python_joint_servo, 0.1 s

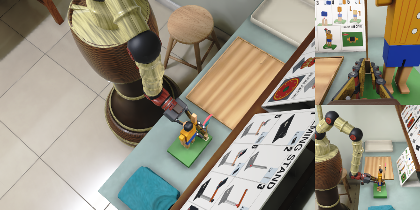R joints 7 47 61 84 -20 -82 -5, 596 20 64, 91 22 -34, 23 -97 1, 13. Torso joints 381. Base. Camera 1010 -303 1541, -39 16 -91, 59 80 -12
arm.servo_j([0.130, 0.826, 1.070, 1.473, -0.342, -1.438, -0.093])
arm.gripper.move(0.013)
torso.move(0.381)
base.move(0.000, 0.000, 0.000)

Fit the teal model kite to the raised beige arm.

arm.servo_j([0.130, 0.834, 1.070, 1.466, -0.341, -1.438, -0.093])
arm.gripper.move(0.008)
